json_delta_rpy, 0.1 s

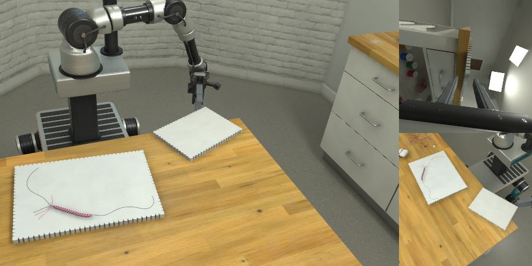R 199 410 5, 92 -38 0, 0 0 100, 46. Camera 1474 -208 904, -73 36 -59, 39 92 9

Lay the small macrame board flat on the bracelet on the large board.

{"arm": {"position": {"x": 11.4, "y": -4.5, "z": 0.0}}}
